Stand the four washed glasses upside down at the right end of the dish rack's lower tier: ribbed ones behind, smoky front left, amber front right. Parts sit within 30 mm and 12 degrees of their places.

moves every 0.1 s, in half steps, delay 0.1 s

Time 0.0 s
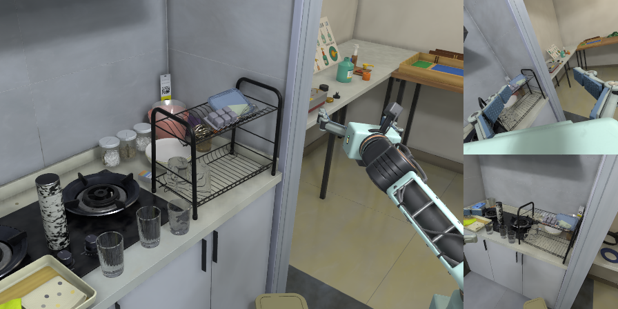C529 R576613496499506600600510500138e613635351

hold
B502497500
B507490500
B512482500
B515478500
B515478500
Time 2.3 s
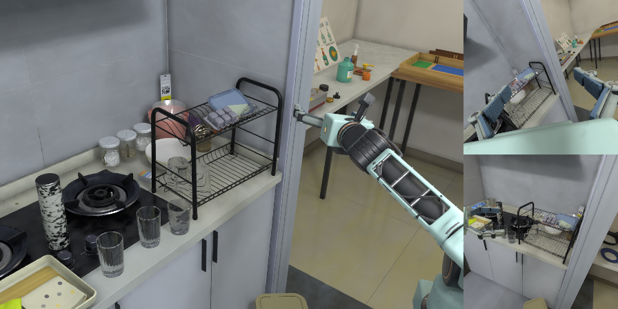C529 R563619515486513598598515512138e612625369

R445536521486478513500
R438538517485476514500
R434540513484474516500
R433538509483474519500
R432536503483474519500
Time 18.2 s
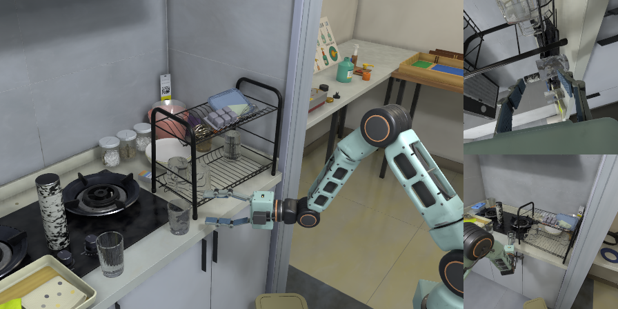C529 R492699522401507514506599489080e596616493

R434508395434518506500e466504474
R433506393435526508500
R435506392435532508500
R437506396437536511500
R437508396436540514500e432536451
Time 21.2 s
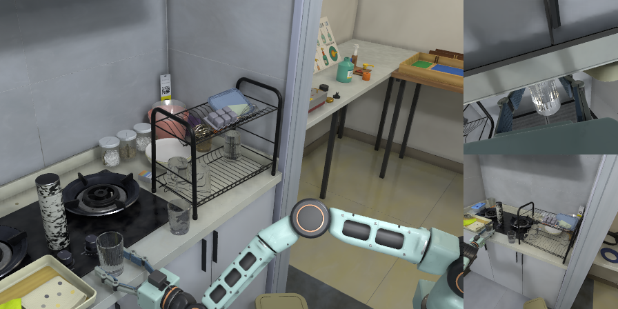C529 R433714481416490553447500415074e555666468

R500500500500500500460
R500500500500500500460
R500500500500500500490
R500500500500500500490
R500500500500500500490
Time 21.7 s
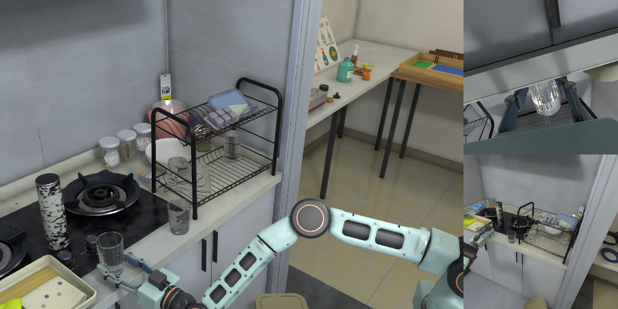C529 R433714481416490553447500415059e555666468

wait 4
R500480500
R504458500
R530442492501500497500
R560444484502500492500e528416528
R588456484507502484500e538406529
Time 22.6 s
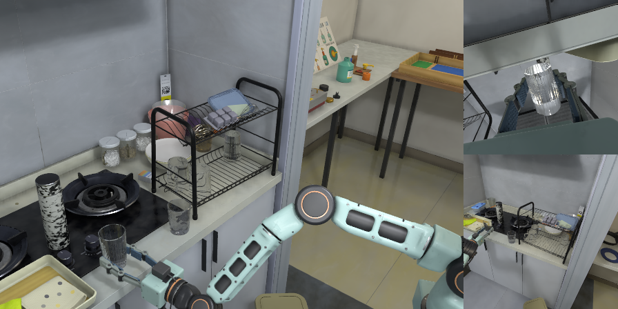C529 R437705479415492553447501415059e556658470

R604472492515502478500e541408522
R608478518536502470500
R601480550555502463500
R588482571565500460500
R578482582568500458500e544436500
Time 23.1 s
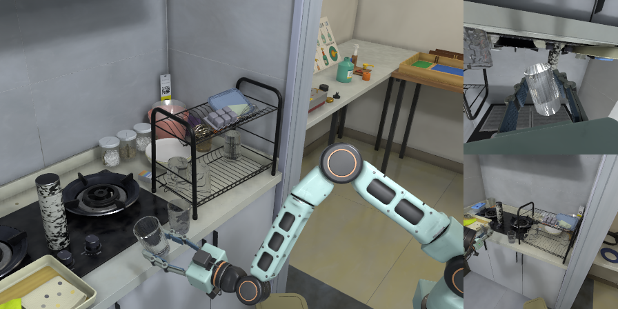C529 R465698484414498552453542423059e568632475

R570484584571502459500e540446497
R568484585574502459500e534454494
R568482585574500459500e531458494
R568482585570500461500e529464495
R570484584572500460500e527472496
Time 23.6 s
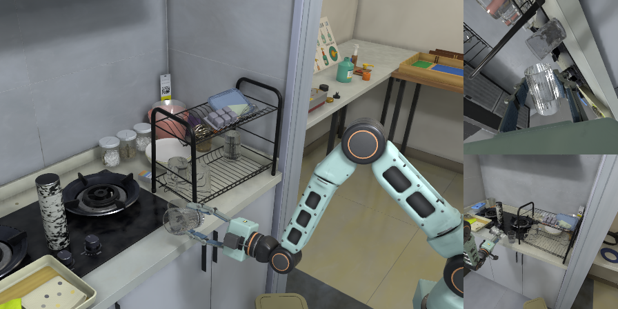C529 R484694507413498550481594472059e579617475

R569484582572502460500e524478498
R566482582571502463500
R566484582571502463500
R566484582571502463500
R567484583571502463500
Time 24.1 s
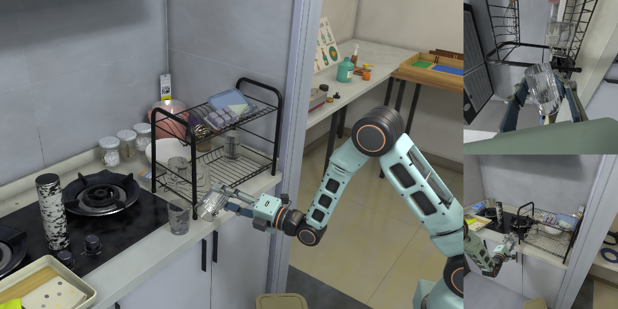C529 R501690528413496549514593533059e585611475

R569484582571502463500
R570484584573504462500e507504517
R567484586569506460500e506504515
R564484590564512458500e501502506
R556488588549524457500e502490487
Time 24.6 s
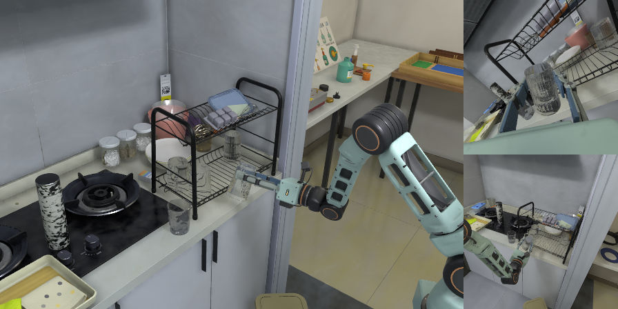C529 R520686551412496548543540581059e587611478

R546490582533534458500
R529492562516534468500
R514496540502528480500
R504500519497518490500
hold
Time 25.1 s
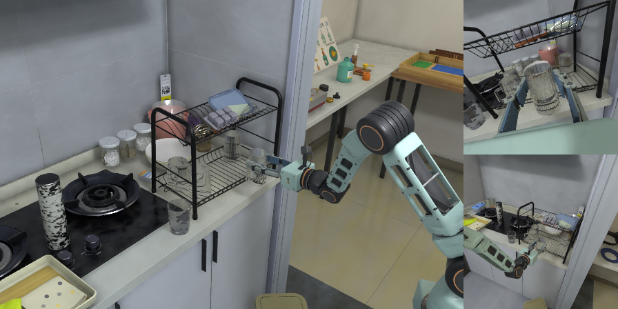C529 R531684571429509569570500572059e588607471

hold
hold
hold
hold
R485500514
R469502530
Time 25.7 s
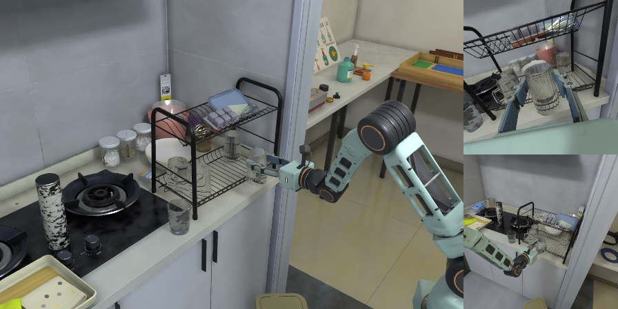C529 R530684571430510571571500570059e588607470

R450504550
R439504561
R432506565
R430508566
R435512563e476552537
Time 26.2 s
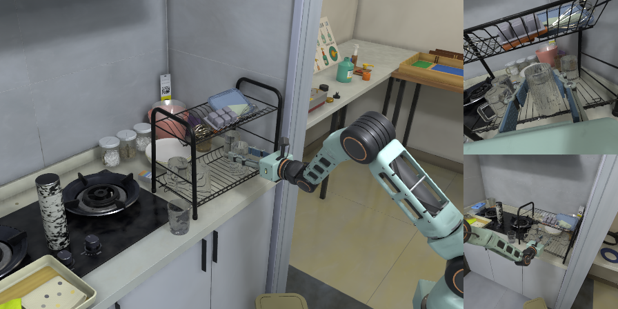C529 R515685587430510570571500571059e581616476

R439516561e479556540
R442520559e481560539
R442524555e481564539
R450524550e483564535
R457526541e488560530
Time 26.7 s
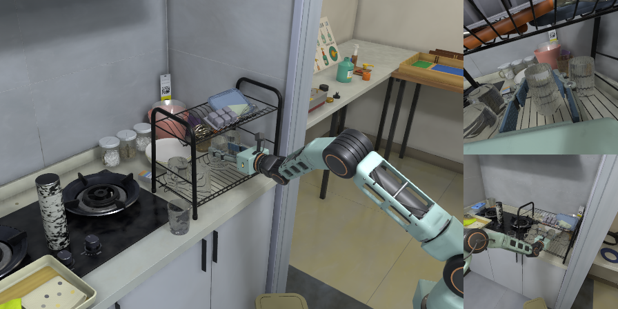C529 R498690603430510570571500571059e575632487

R473526525e490546519
R489520509e494526510
R500510500e498510504
R502504499e501500502
hold
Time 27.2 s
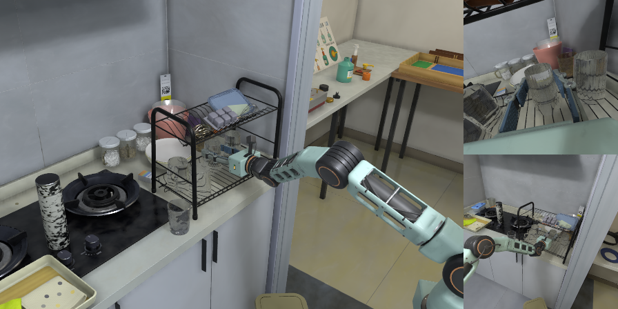C529 R493695608430510571571500570059e573642491

hold
R500504500499500498516
hold
hold
hold
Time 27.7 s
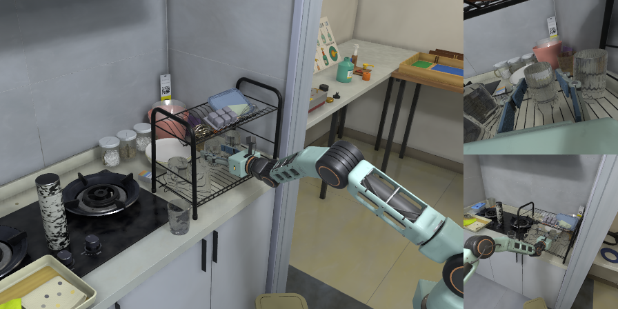C529 R493696608430510571571500570075e573642491

hold
hold
R515498486
R531498470
R545496455
R558496441
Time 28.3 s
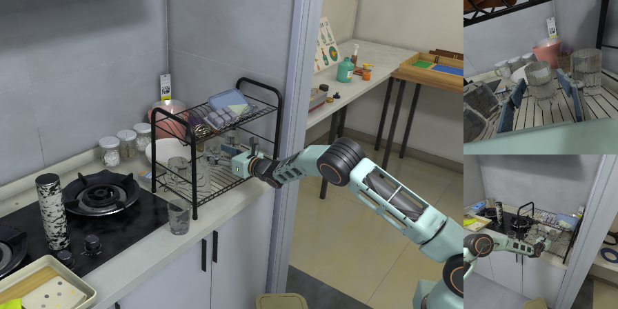C529 R497696605430510571571500570075e573638489

R572490428
R580488419e523432461
R583490417e527434463
R588490416e530438464
R594486427499500498500e537440469
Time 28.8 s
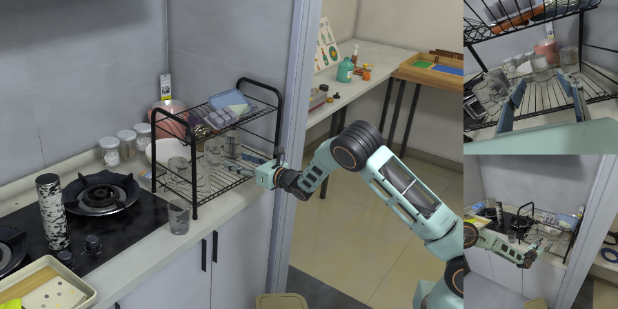C529 R517694585430510571571500570075e578621479

R604482444495502496500e548440475
R613476471492502493500e561440485
R615474498489502490500e570444496
R604468535488494488500
R585460562486482487500
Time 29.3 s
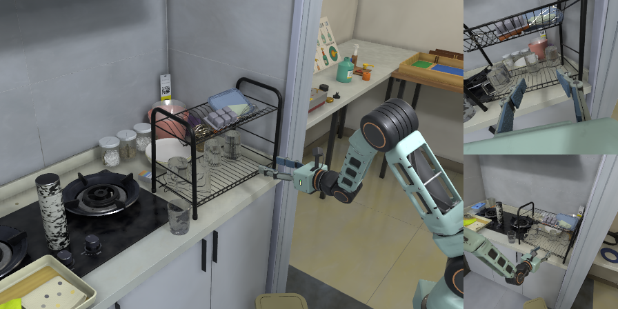C529 R545689573432518571572500569075e592605473

R555460582486474485500
R529462585489472485500
R512476565491478489500
R506486543496486493500
R501492518499494498500
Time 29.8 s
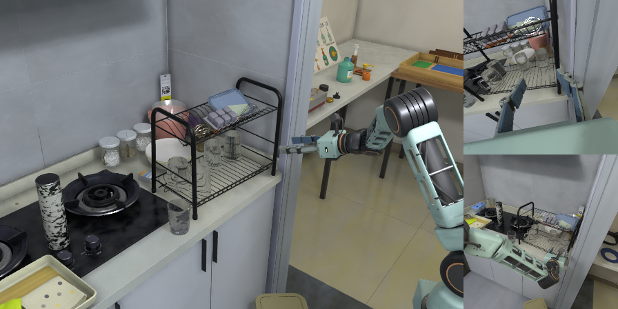C529 R558679592422533553556500583075e605604485

R499498505500498500500
hold
hold
hold
hold
R500496500
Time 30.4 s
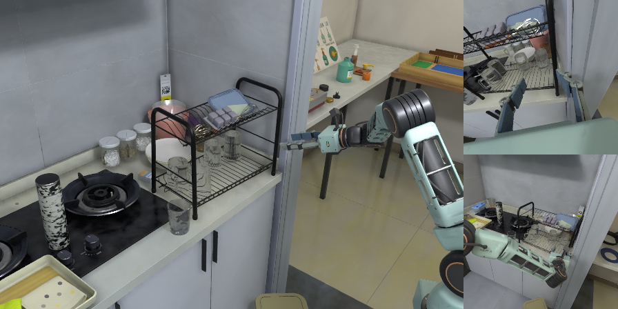C529 R559678595421534550553500585075e605606487

R500488500e499490498
R500478500e499478498
R500468500e500466500
R500460500e500458500
R500452500e501454497
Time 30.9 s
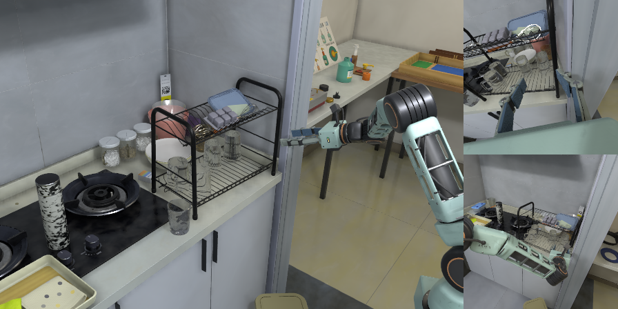C529 R559674595421534550553500584075e605601487

R500450500e501454495
R500454500e501458497
R500460500e500460500
R500460500e500458500
R500458500e500458500
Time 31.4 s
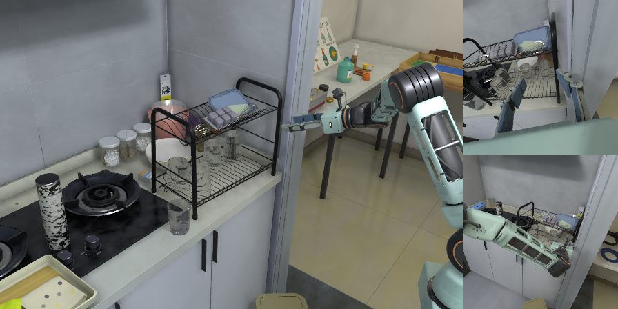C529 R559661595421534550553500585075e605589487

R500458500e500458500
R500458500e500458500
R500458500e500458500
R500458500e500458500
R500460500e500458500
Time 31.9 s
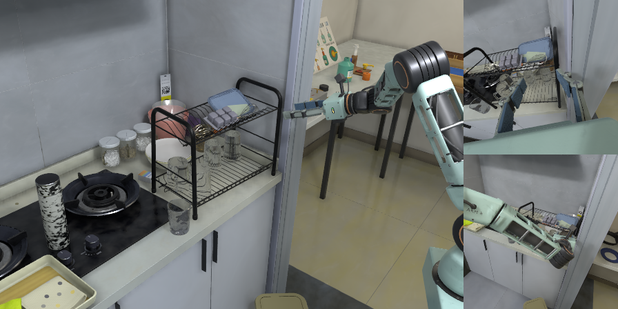C529 R559648595421534550553500585075e605577487

R500460500e500460500
R500460500e500460500
R500460500e500460500
R500460500e500460500
R500462500e500460500
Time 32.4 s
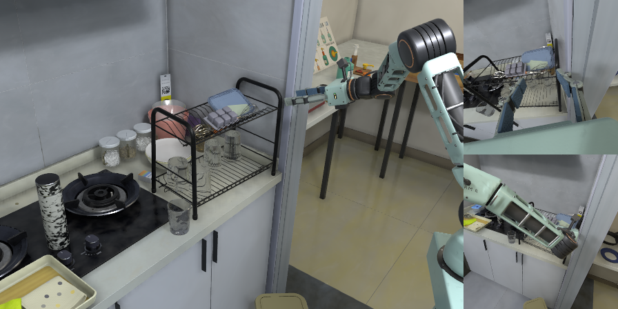C529 R559637595421534550553500585075e605566486

R500468500e498462504
R500478500e496470505
R500490500e498484504
hold
hold
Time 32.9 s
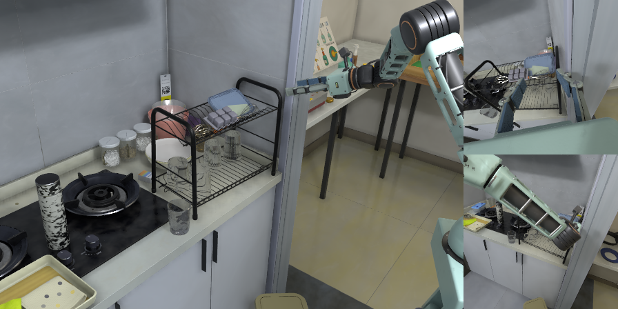C529 R559630595421534550553500584075e605557487

hold
B503500500
B509501500
B518501500
B527501500
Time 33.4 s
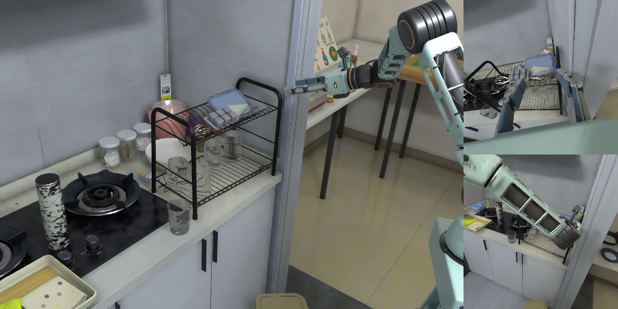C529 R557629595421534550553500584075e603558488

B536501500
B543502500
B549502500
B555502500
B560502500
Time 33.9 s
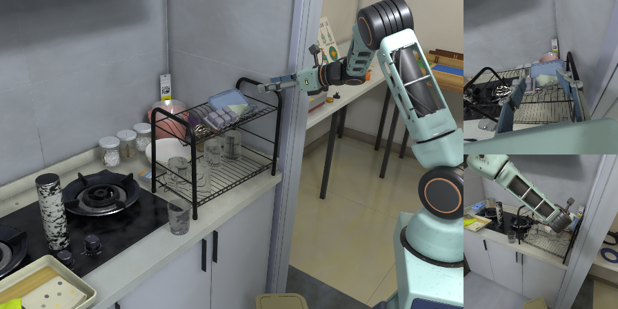C529 R534629600421534550553500585075e583558492

B564503500
B566503500
B567503500
B569503500
B569503500
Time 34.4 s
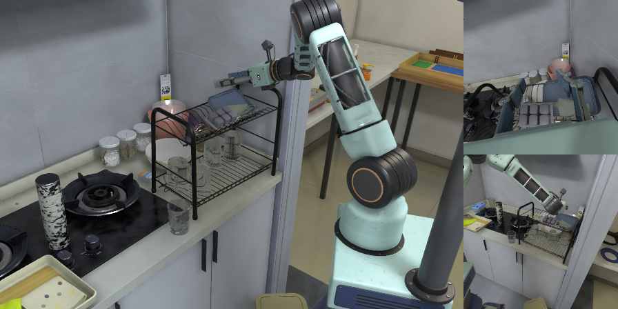C529 R499630607421534550553500585075e549557499

B568503500
B564503499
B560502499
B555502500
B550502500
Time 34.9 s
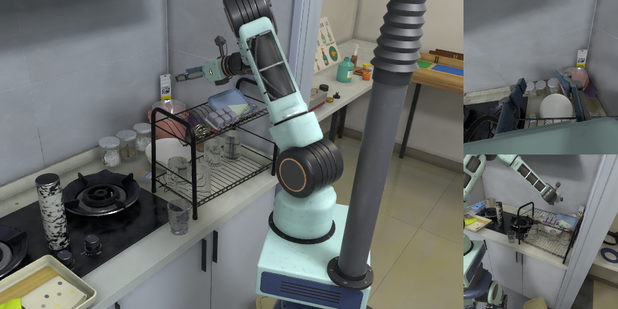C529 R464630615421534550554500584075e513557507

B544502500
B537502500
B528501500
B520501500
B512500500
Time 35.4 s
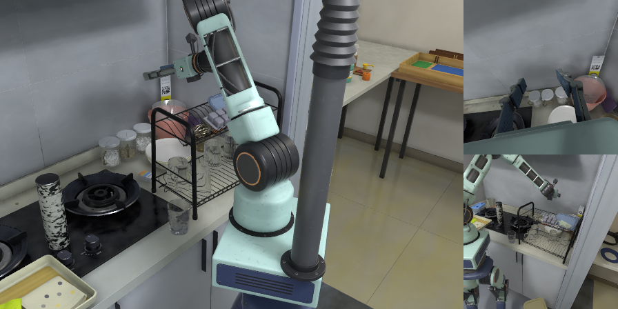C529 R443630619421534550554500584075e491557511

hold
hold
hold
hold
hold
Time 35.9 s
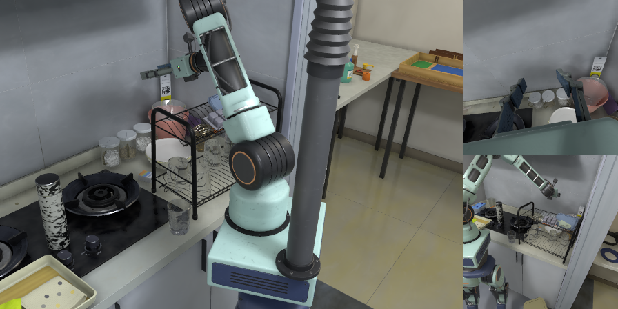C529 R442629619421534550554500584075e488557512

hold
R509508511499510498520
R519518524497524495500
R527528538496536493500
R535534549493548492500
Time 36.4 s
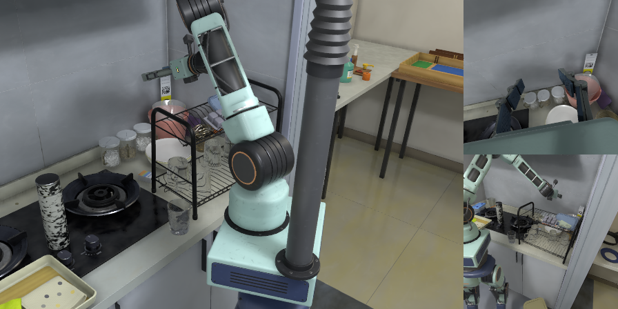C529 R444632623428537559563500577091e487557511

R544540555490554492500
R547544556490558492500
R545544557489558493500
R544544555489558493500
R547544556490560494500
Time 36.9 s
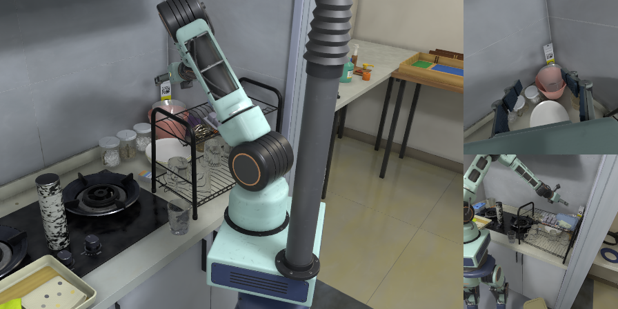C529 R456644639467548582593501537095e477561508

R544544555489560497500
R541546555487558498500
R546550554488558500500
R549558552485556502500
R550570545478550506500
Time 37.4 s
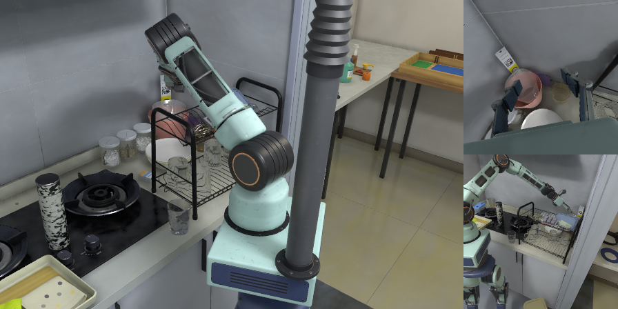C529 R468657653514559580598500483095e469577518

R557584530468532509500
R555592512461512513500
R542592501469500514500
R524588498478496510500
R507570496489496504500
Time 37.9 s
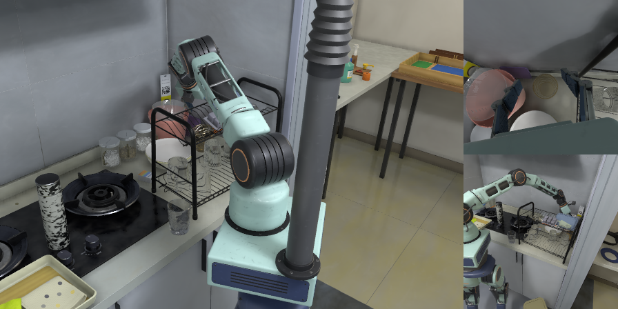C529 R481681659522580556593500464095e484593539

R503548498e498526508
R502522499
hold
R500500500
hold
R500500500500498500496
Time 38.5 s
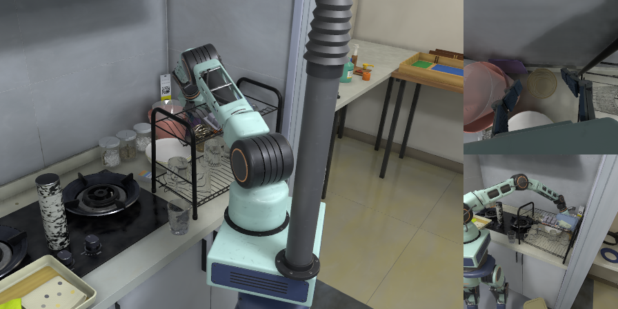C529 R481689659520582554594500465095e486599542

R500506500497496502500
R500512500495494503500
R500520500490490503500
R498526501489488504500
R499534503490490503500
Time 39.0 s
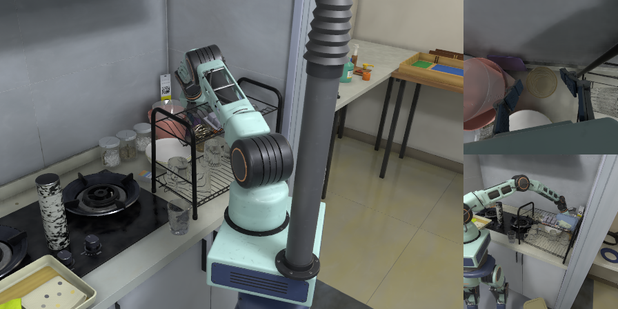C529 R481692659516584551595500470091e489600544

R500542500492492502500
R499538498
R500528500
R498514501
hold
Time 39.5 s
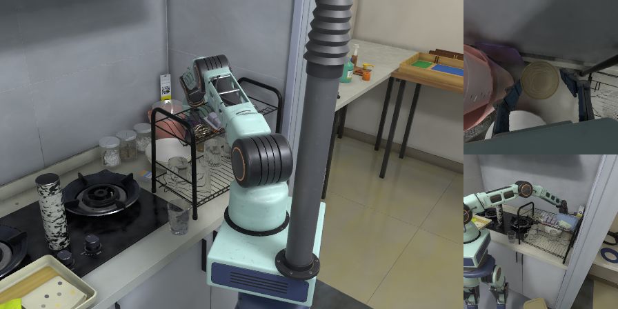C529 R481701659512588547597500475091e493607548

hold
hold
R500500500500500500460
R500500500500500500460
R500500500500500500460
R500500500500500500460
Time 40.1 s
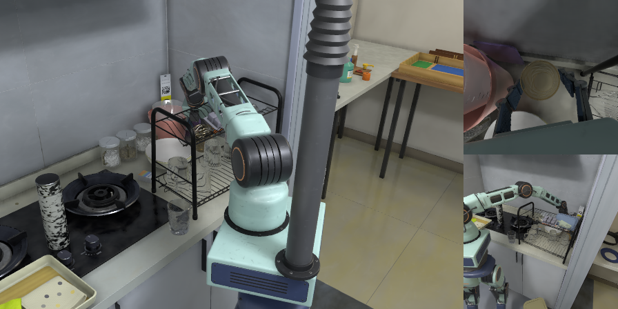C529 R481702659512587547597500475079e493608548

R500500500500500500490
R500500500500500500490
R500500500500500500490
hold
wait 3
R500480500
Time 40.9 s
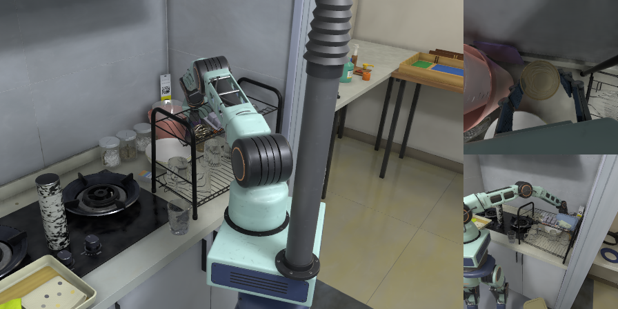C529 R481702659512587547597500475078e493608548

R500456500
R498430501
R496420498500498500500
R481412490503494501500
R462406483506490499500
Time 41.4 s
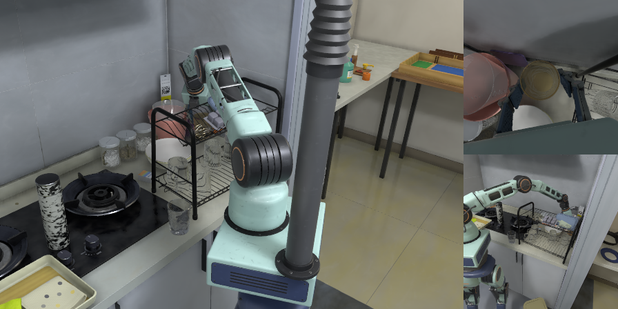C529 R480689659511587547597500476078e494599546

R446402471508486498500
R439402459508484498500
R447406441511492498500
R455412427512502497500
R460416412514508496500
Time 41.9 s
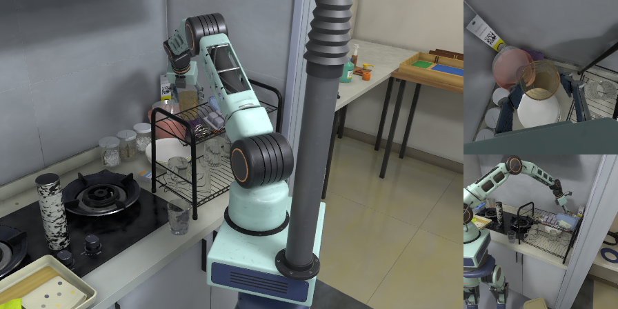C529 R466661647507582556599501486078e489576532

R465418405514514496500e452428394
R470420402514516496500e457440391
R470422402511516496500e469448395
R477426400510514497500
R481430395510512497500
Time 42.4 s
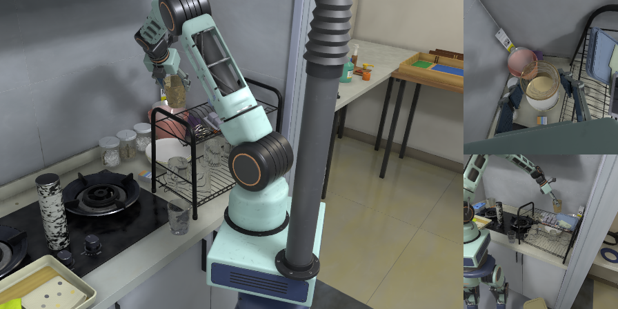C529 R457640620516574565597501475078e479557503

R490434388505510497500
R495440387501508497500
R500448396501506497500
R501454407502506499500
R500466428
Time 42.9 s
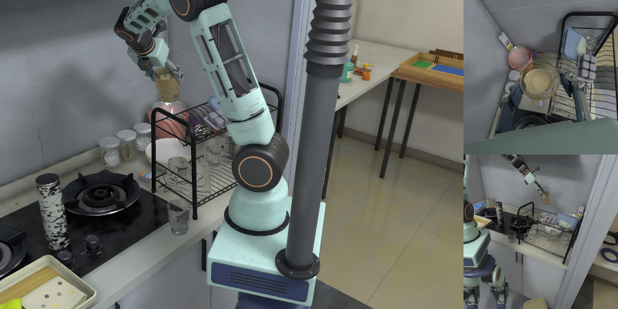C529 R455624590521572566595501469078e487544480

R499478454
R500490479
R499496494
hold
hold
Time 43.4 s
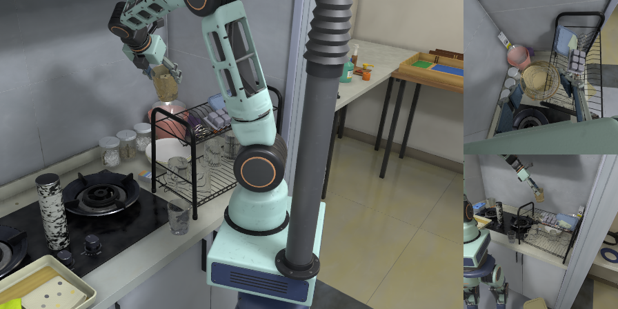C529 R455620581522572566595500468078e494540474

B499500500
B494500500
B486500500
B475500500
B465500500
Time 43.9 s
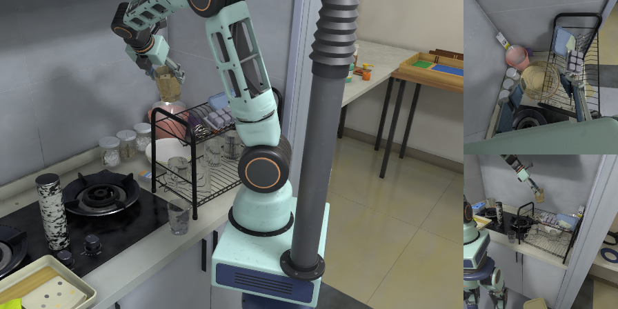C529 R459621581523572566595500468078e497540474

B457500500
B449500500
B443500500
B438500500
B434500500
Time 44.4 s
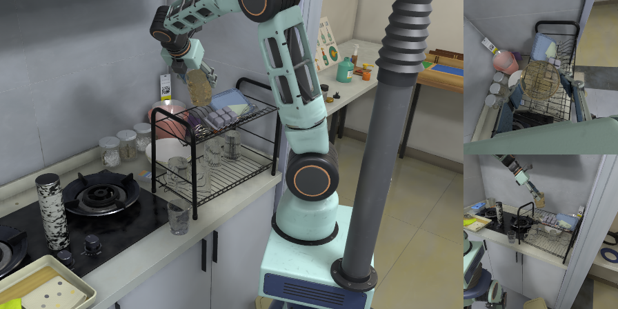C529 R485620574522572566595500468078e521540468

B434500500
B435500500
B436500500
B439500500
B444500500
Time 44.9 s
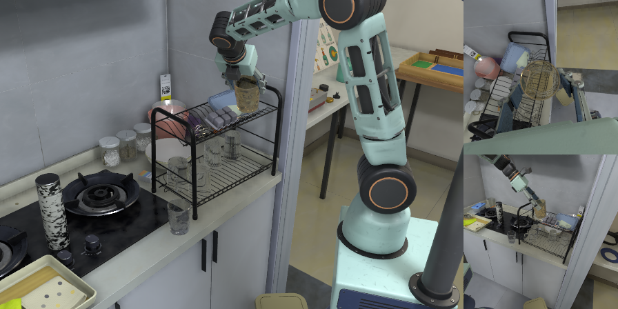C529 R520620565522572566595500468078e556540458

B450500499
B458500499
B466500500
B476500501
B486500500
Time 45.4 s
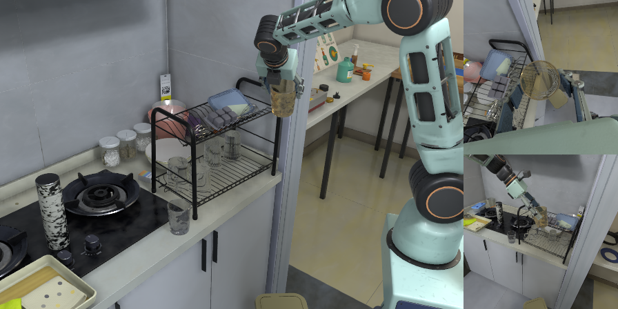C529 R544620559522572566595501468078e582540452

hold
hold
hold
hold
hold
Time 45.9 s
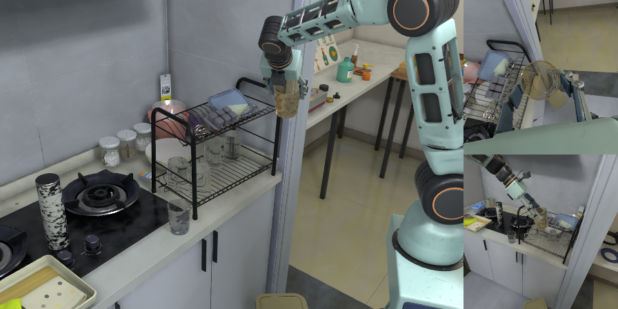C529 R545620559522572566595500468078e585540451

R486514492498496501500
R469532486496490500500
R447552477494484501500
R431566469492480502500
R417574461489476502500
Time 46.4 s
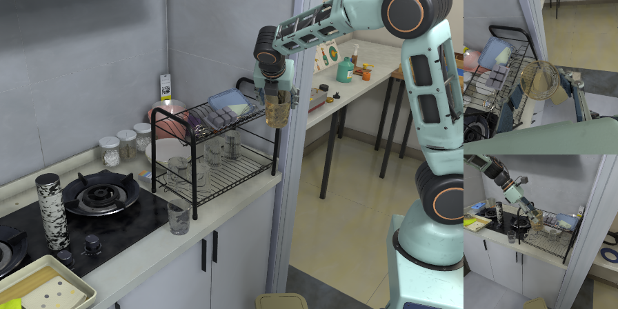C529 R537629555516574565597500476078e582541451

R410576453488472503500
R405566444489468502500
R402556435489466502500
R400544428491466501500
R398538425491464501500
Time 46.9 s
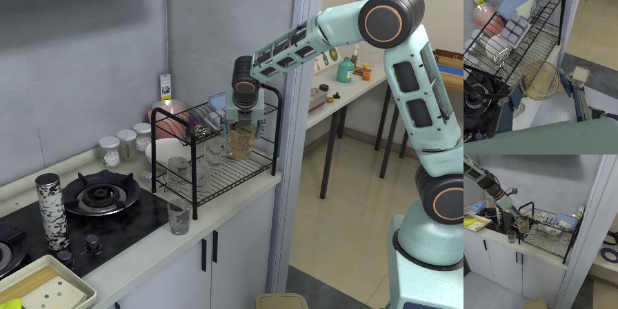C529 R514646542499580560600500501078e572546452

R399530422493462500500
R401524421492464498500
R401520417492464498500
R400520415495462499500
R401520417495462499500
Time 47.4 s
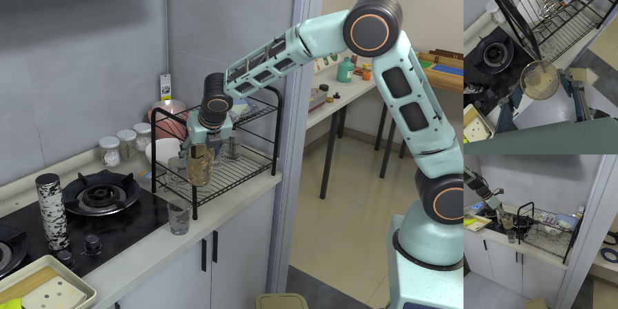C529 R483655518480585550592499538078e565550451

R400522420495464499500
R409534431495468499500
R417550442495470499500e452540505
R437568467497480499500
R456582488498488501500
